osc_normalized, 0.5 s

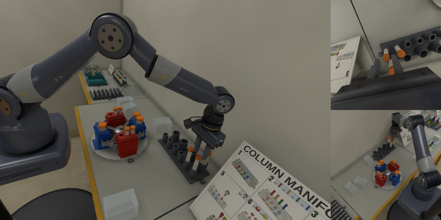R 586 -306 947, 0 1 -100, 0 100 1, 33. Base. Camera 195 -583 1363, 50 70 -50, 85 -50 15

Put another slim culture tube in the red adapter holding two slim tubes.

[0.003, 0.006, -0.139, -0.015, -0.003, -0.012, 0.39, 0.000, 0.000, 0.000]
